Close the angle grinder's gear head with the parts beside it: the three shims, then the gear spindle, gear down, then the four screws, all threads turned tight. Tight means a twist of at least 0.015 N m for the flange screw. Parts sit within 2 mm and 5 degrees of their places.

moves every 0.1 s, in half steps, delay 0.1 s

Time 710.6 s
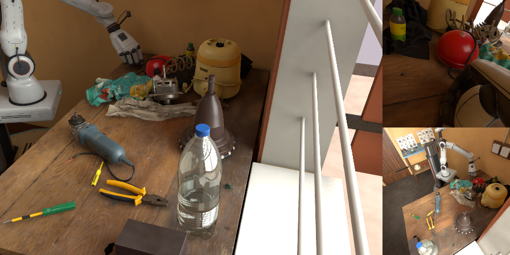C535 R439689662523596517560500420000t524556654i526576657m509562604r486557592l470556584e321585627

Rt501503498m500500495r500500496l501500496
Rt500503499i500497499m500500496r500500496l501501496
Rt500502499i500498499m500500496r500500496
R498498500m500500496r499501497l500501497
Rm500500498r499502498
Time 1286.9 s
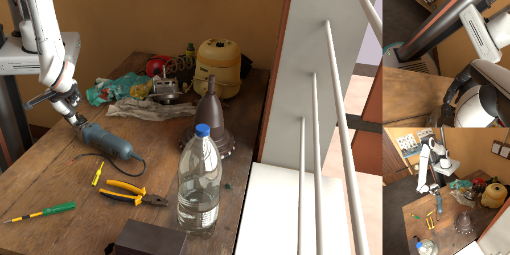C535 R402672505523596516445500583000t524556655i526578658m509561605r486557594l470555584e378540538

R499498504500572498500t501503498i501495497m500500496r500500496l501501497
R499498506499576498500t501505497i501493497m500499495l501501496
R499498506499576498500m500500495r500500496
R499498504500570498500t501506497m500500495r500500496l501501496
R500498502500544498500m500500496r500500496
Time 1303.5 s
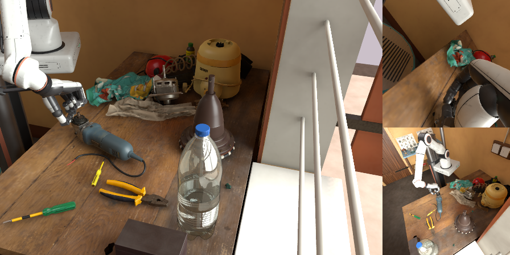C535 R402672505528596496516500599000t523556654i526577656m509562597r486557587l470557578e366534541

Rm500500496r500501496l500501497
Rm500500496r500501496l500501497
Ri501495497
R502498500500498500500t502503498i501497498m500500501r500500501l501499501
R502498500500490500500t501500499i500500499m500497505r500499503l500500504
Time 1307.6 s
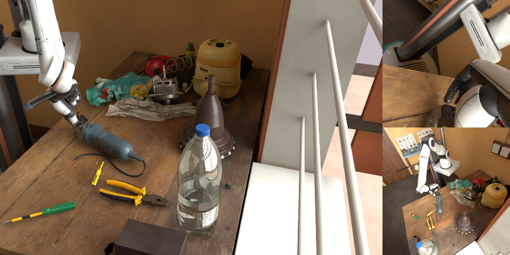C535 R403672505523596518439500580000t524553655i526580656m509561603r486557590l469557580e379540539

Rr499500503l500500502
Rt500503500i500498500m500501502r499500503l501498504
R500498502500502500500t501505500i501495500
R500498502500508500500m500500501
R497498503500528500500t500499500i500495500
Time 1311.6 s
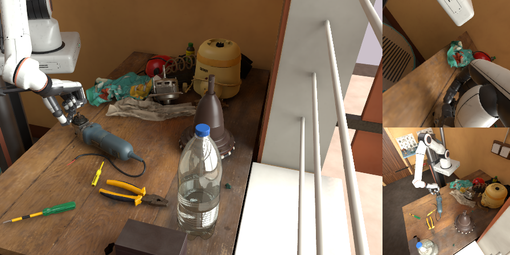C535 R403672505529596497510500600000t523556654i527577656m509561594r486558584l470558576e367534540

Rt502502499i500498499m500501498r500501498
R502498500500498500500t500501500i500499500m500500501r500500501l500500501
R504498501500494500500t499499500i500500499m500500503r500499502
R504498501500476500500t499498500i500501500
R502498499500456500500i500501500m500500501r500500501
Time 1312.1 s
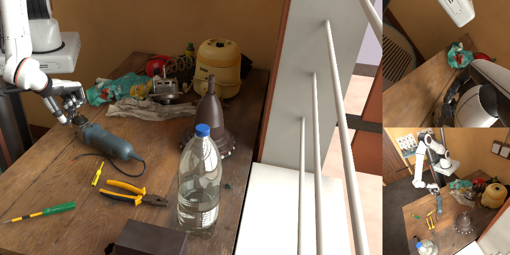C535 R403672505529596500502500600000t523555654i526578656m509561594r487557584l469558576e369535540

R502500499500448500500i500501500m500500501r500500501l501499501
R502502500500448502500i500501500m500500503r500499503l500499502
R501500502500446502500t501499500l500499502
R501500502500448502500m500500503r500500503l500500504
R502500500501470502500m500500503r499500503l500500504
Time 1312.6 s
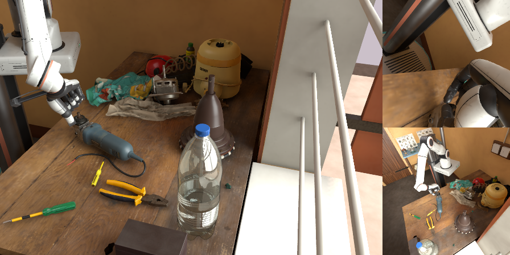C535 R403672505526596513454501589000t524554654i526580657m509561598r487556587l469557579e377539539

R500500502501490502500m500500503r499500503
Rm500500503r500500503l500500502
Rm499500503r500500503l500500502
Rt500502500i500497500m499501505r500501504l501498503
R502498500t500505500i500495500
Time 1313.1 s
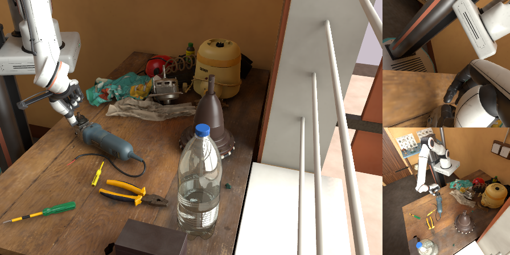C535 R403672505525596515450499587000t524554654i526579657m509561603r486557593l469556584e378540538

R501498502498504500500i500495500l501499501
R500498502498522500500t500504500i500499500
R499500504500540500500t501502498i501496497m500500499r500500499l500500499
R499500504500548500500t502506496i502492495m500500496r500500496l500500496
R501500504500548498500t502510494i502489494m500500495r500500496l501501496
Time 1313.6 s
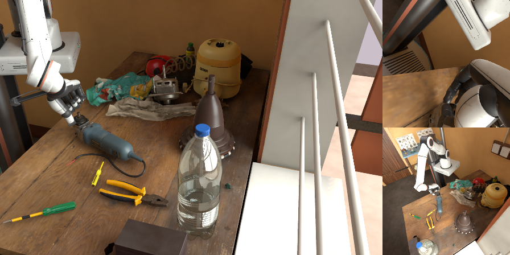C535 R403672505527596508473500596000t524556655i527577657m509562603r486557592l470555583e374538538

R501498504500550498500m500500495r500500496l501501496
R500498502500546500500m500500496r500500496l501501496
R500498500498528500500m500500496r500500496
Rm500500496r500501496l500501497
R500498500500500498500t502509496i501492496m500500496r500501496l500501497
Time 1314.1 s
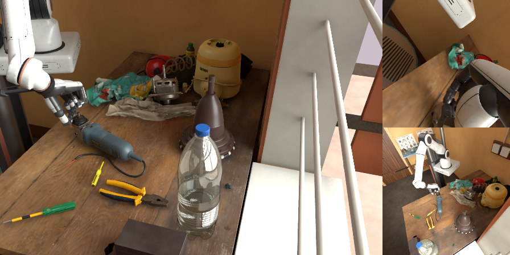C535 R403672505528596498505500600000t523556655i527577657m509562596r486557586l470557577e369535540

Rt502510495i501491495m500500496r499501496l500501497
Rt503510494i502490495m500500496r499501496l500501497
Rt502507496i501493497m500501496
Rt502506497i501494497m500501498
Rt500502499i500498499m500500501r500500501l500500501
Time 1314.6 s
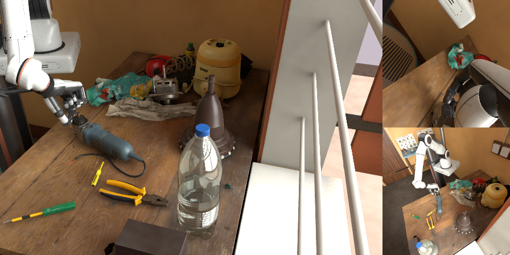C535 R403672505529596499504500600000t524556655i526577657m509563590r486558581l469559573e368535540

R501498502500496500500t500499500i500501500m500499502
R502498500500478500500i500502500m500499502
R500500500500460500500t499497500i499503500
R500500500500452500500t500498500m500500503r500499502l501499502
R502500500500450500500m500498505r500500505l501497504
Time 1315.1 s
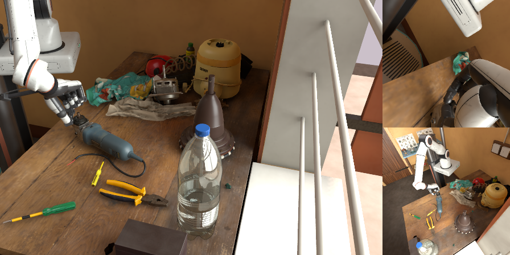C535 R403672505529596506479500598000t523553655i526580657m509562593r486558583l469558575e372537539

R501500502500450502500m500500509r500499505l500499503
R500500502500454502500t501500500l500499502
R500500500500472502500m500502505r500500503l501500502
R501500502m500500503r500500503l501500502
Rm500500503r500500503l501500502
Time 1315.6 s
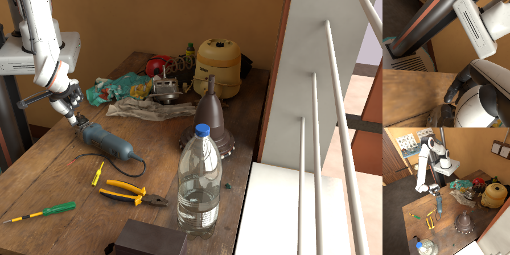C535 R404672505525596515450500586000t524553655i526581657m509561602r486557589l470556580e378540538

R500498502500500500500m500500503r500500503l500500502
Rr500500503l500500502
Rr500500503l500500502
Rt500503500i501497500l501499503
R500500502t500505500i501494500
R500500502500506500500t500505500
R499500504500524500500t500500499i500499499
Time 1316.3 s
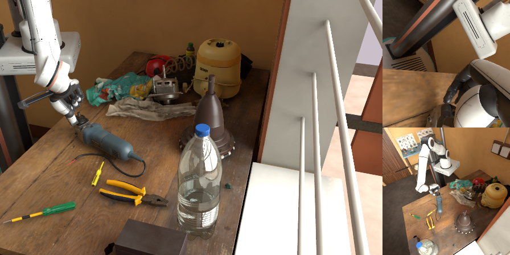C535 R403672505525596515450500587000t525556655i526578658m509561605r486557594l470555584e378540538

R499500504500540500500t500503497i500496497m500501499r500500498l500500499
R499500504500548500500t501504497m500500496r500500496l500501497
R500498502498550500500t501505498i501495498m500500495r500500496l501500496
R501498502498550500500t501506497i501494497m500500495r500500496l501501496
R501498504500546498500t501507497m500500496r500500496l501501497
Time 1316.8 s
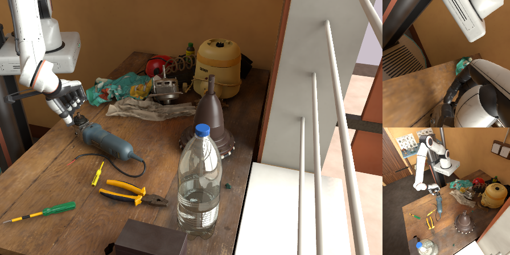C535 R403672505528596503488500599000t524556655i526577657m509562600r486557590l470556581e371536539

R500498502500528498500i501494497m500500496r500501496l500501497
Rt502508496i501493497m500500496r500501497l500501497
R500498502t502509496m500501496r500501497l500501497
Rt502506497i501495498m500501496r499501496l500501497
Ri501496498m500501496l500501497
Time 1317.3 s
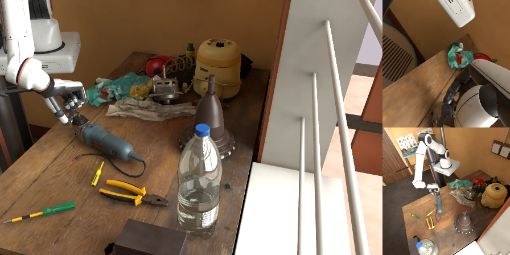C535 R404672504529596498506500600000t524556655i526577657m510562594r486558584l470558576e368535540

Rm500501497r500501497
Rm500501498r500502498l500501498
Rt501504498i500497499r500501499
Rt500501499i500499499m500500501r500500501l500500501
R501500502500494500500t500499500i500501500m500499501r500499501
R501500502500476500500t500498500i500502500
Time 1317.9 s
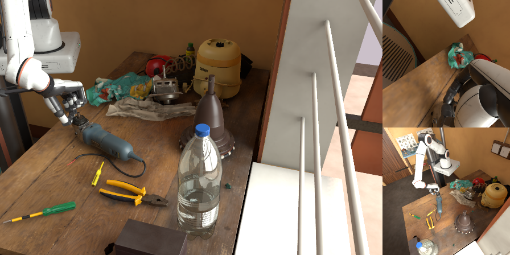C535 R404672504529596499505500600000t524555655i526577657m510564590r486559581l469559573e369535540

R500498500500460500500t500497500i500503500
R500500500500452500500t500498500m500500502r500499501l501499501
R500500500500450500500m500499507r500500505l501498505
R502500500500450502500m499500509r500499505l500500505
R502500500500454502500t501500500m499500509l500499505
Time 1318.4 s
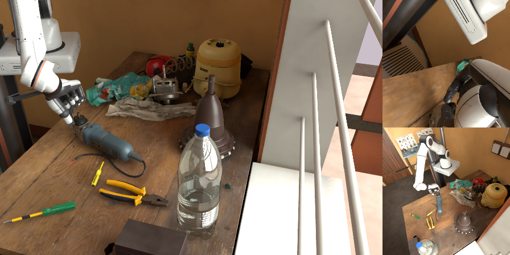C535 R403672505528596510466500594000t524553655i526580657m510562596r486558585l469557577e376539538

R502500500500472502500m500500507r500500503l500500504
R500500502500490502500m500500503r500500503
R500498502m500500502r500500503l501500502
R500498502500500500500r500500503l501499501
Rr500500503l501499501
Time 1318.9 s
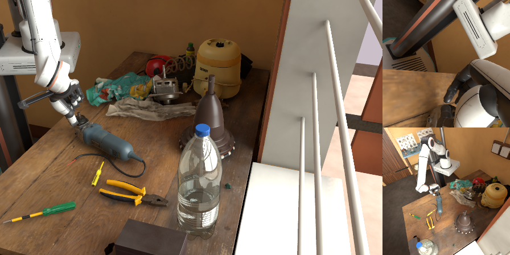C535 R403672505525596515450500586000t524553655i526580657m509562604r486557591l469557583e378540539

Rt500503500i500497500m500500501r500500503l501499502
R500500500500502500500t500505500i500495500
R500500502500506500500t500505500i500495500
R500498502500522500500t500501500i500499500
R501500504500540500500t501503497i501496497m500500499r500500499l500500499
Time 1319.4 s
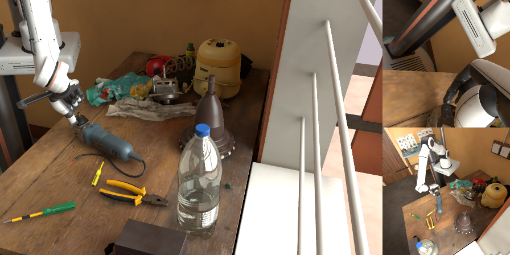C535 R403672505526596513456500590000t524556655i526578657m509562605r486557594l470556585e377539538

R499500504500550500500t501504497i501495497m500500496r500500496l500500496
R499498504498550500500t500503498i500496498m500500495
R500498502499550498500t501504498m500500496r500500496l500501497
R500498502500548498500t501505497i501496498m500500496r499501497l500501497
R500498502500530498500t501506497i501495498m500500496r499501497
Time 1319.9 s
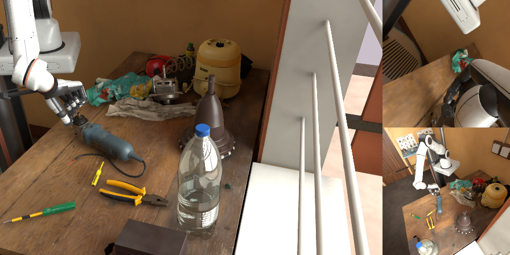C535 R404672504528596500502500600000t524555655i526577656m509562599r486558588l469557580e369535540

Rr500501497l501501497
Rt502507497i501494497m500501497r500501497
hold
Rt501506497i501495497l500500499
Rt500502499i500498499m500499501r500500501l500500501
R501498502500494500500t500499500i500501500
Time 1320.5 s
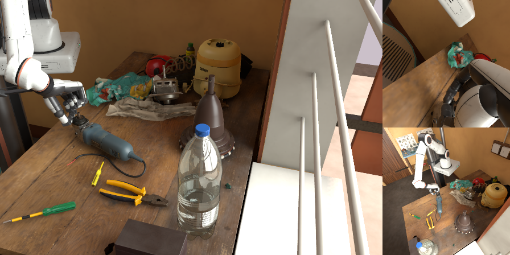C535 R404672504529596498506500600000t524555655i526577656m509563595r486558585l469558577e368535540

R501498502500476500500t500498500
R500498500500460500500i500502500
R500500500500452502500i499502500m500500503r500499503l500499502
R502502500500450502500i499502500m500498505r500498504l501498504
R502500500500448500500m500498505r500498504l501498504
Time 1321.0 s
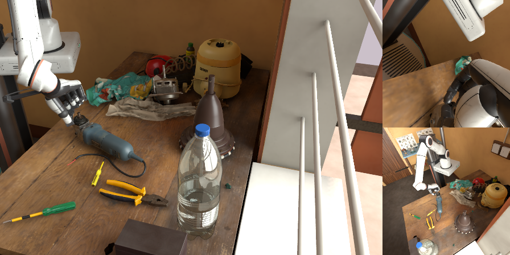C535 R404672505528596508471500596000t524554655i526580657m509561598r486557589l469556580e374538538

R500500500500452502500m500499504r500500503l501499504
R500500500500472502500m499500503r500500503
Rm499501503l500500502
Rr500500502
Rm500502502
Rt500503500i500497500m500502502
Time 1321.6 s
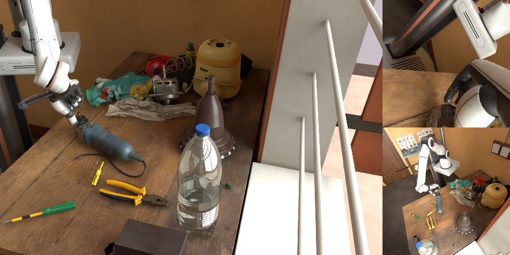C535 R404672505525596515450500587000t524554655i526581657m509561604r486557594l470555584e378540538

R500498502t500505500i500495500
R500498502500504500500i501495500
R499498504500522500500t500499500i500499500
R499500504500542500500t501502498i501497498m500500499r500501499
R499500504500550500500t501506496i501493496m500500496r500500496l501501497
R499498504500550500500t502510495i502491495m500500495l501501496
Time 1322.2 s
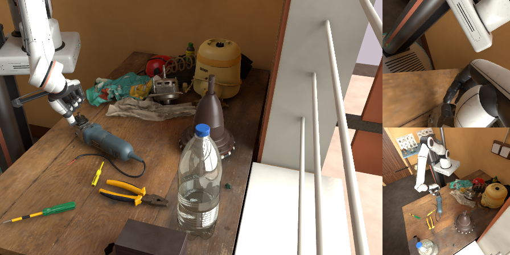C535 R404672505527596509470500595000t524555655i526577657m509562604r486557593l470555584e374538538

R499498504498552500500m500500495r500500496
R500498502499548498500t502511495i502490495m500500496r500500496l501501496
R500498502500528498500m500500496r499500496
Rm500500496r499501496l500501497
Rm500500496r500501496l500501497
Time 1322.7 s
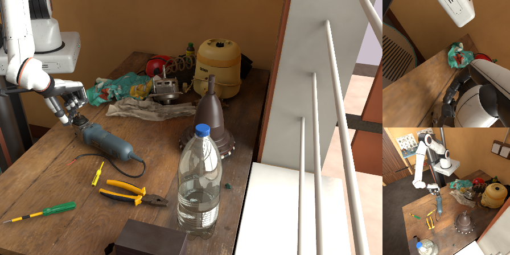C535 R404672504528596498507500600000t524556655i527577657m509562596r486557586l470557578e368535540

Rm500500496r500501496l500501497
Rt502508496i501493496
Rt501503499i500498499m500500501r500500501l500500501
R501498502500496500500t500499500i500501500m500500503r500499503l500499502
R500498502500480500500t500498500i500502500r500500502
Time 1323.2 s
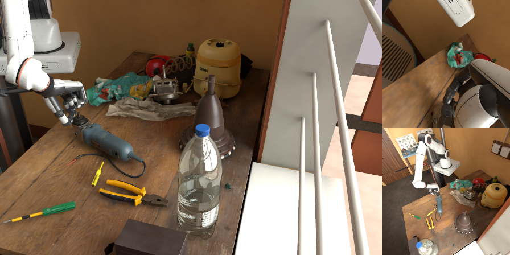C535 R404672504529596499506500600000t524556655i527577657m509562593r486558583l469558575e369535540

R500500500500462500500t500497500i500502500
R500500500500454500500i499503500m500500503r500500502l501500502
R502500500500452500500i499502500m500500506r500499503l500500502
R502500500500452500500i499501500m500500507l500499502
R502500500500456502500m500499505r500500503l500499502
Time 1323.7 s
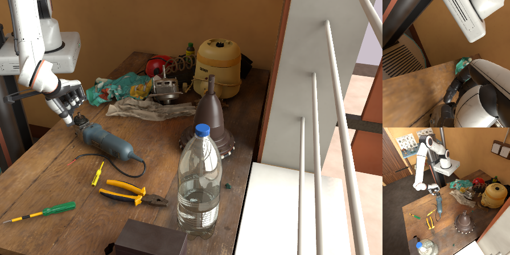C535 R404672505528595509469500595000t524553655i527580657m509562600r486557587l469557578e375539538

R502500500500472502500m500500503r500500503l500500502
Rm500500503r500500503l500500502
Rr500500503l501500502
Rt501501500r500500503l501500502
Rt501503500i500497500r499501503l501499503
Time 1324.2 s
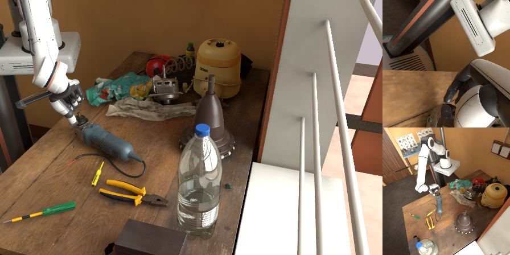C535 R404672505526596514453500589000t524553655i526580657m509561605r486556591l469557582e377540538

Rt500505500i500495500
R499498504500504500500t500505500i500495500
R499498504500520500500t500504500i501496500
R499500504500536500500t501503497i501496497m500501499r500500499l500500499
R499500504500542500500t501506495i501493495m500500496r500500496l500500496
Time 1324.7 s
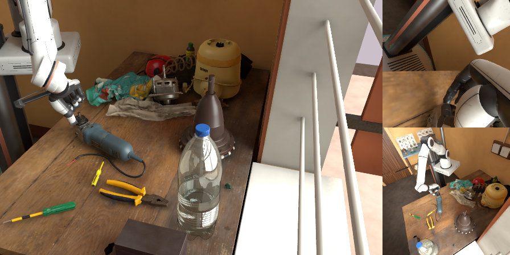C535 R404672505526596511463500593000t524556656i526577658m509561605r486557594l470556584e375539538

R500500502498544500500t502510493i502490493m500500495l501501496
R500498502498544500500t502511494m500500495r500500496l501501496
R500498502500540498500i502490495m500500495r500500496l501501497
R498498501500524498500m500500496r500501496l501501497
Rm500500496r500501496l500501497
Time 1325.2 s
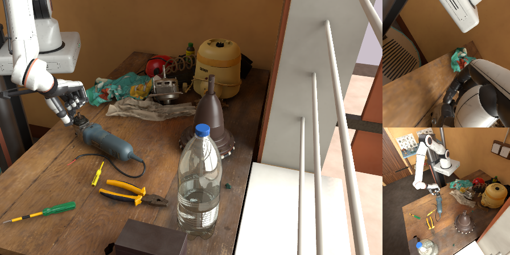C535 R404672504528596500501500600000t524555655i527577656m509562597r486557587l470557578e369536539

R500498502i501491495m500500496r500501496l500501497
R500498502500500500500t502508496i500494497m500500496r500501496l500501497
Rt502505497i500496498m500500496r500501496l500501497
Rt502504498i501497499
Rt500501499i500499499m500500501r500500501l500500501
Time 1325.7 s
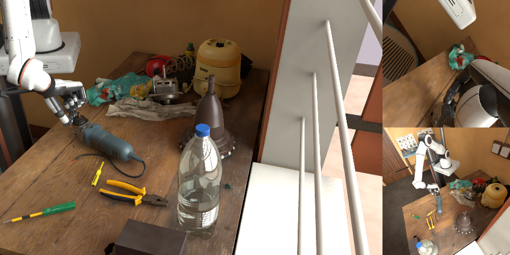C535 R404672504529596500502500600000t524555655i526577657m509562591r486558581l469559573e369535540

Rt500499500i500501500m500500503
Ri500502500r500500502
Rt500498500i500502500
Rt500497500i500503500m500500503r500499503l501498503
Ri499503500m500498505r500497504l501498504
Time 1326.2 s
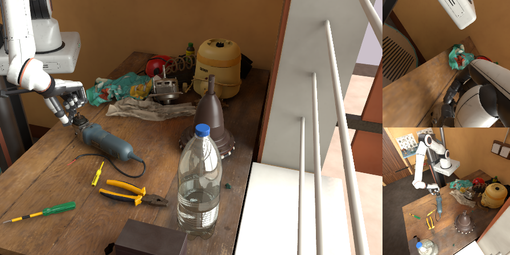C535 R404672504529596500502500600000t524554655i526579657m509562593r486558583l469559575e369535540

Rm500497506r500497505l500499503
Rm500498505r500500503l500499502
Rt501500500m500500503r500500503l500500502
R500496502m500501503r500500503l500500502
R500494502r500500503l500500502
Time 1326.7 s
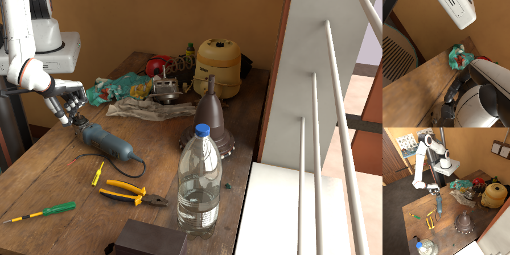C535 R404672504529596500502500600000t524552655i526582657m510559601r486556590l469557580e369535540

R501492502m499501502l501500502
R501494502m499501502r500501502l501500502
R500496502l500500502
Rm500501502r499501502l500499502
Rm500502502
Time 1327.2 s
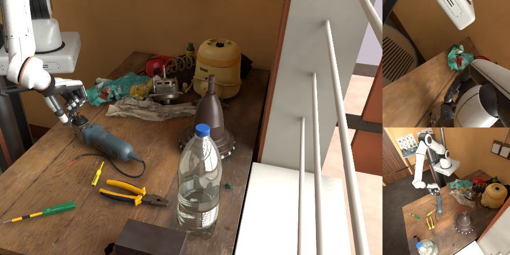C535 R404671504529596500502500600000t524552655i526582657m509560604r486557593l469556583e369535540

R500498502500498500500l501499501
R497498505504484499500m500501501
R494496509510470500500
R493498511512468501500
R496500509510474502500
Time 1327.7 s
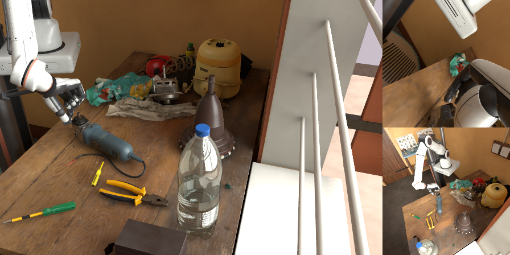C535 R402670506528595510485494599000t524552655i526582657m509562605r486557594l470555584e371538538

R499502506506484501500
Ri501499500m499500500
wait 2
Ri499500500
R500500502m501500500
R499502504
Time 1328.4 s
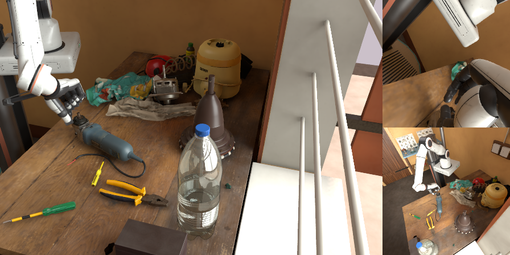C535 R402671507527595515478491597000t524552655i526582657m509562605r486557594l470555584e373540536

Ri500499500m500500501
R500502502
R500502500
R500502502
R500502502
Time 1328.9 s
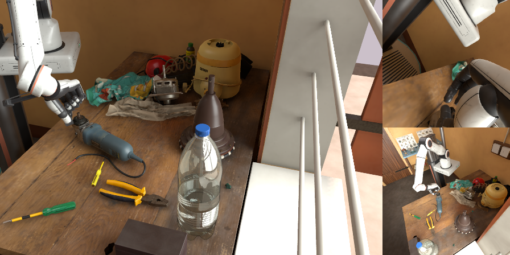C535 R402672507527595515478491597000t525552655i526581657m509561606r486557594l470555584e373540536

R500504502
R500498502
hold
Ri501500499m499501500
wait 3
R501500502
hold
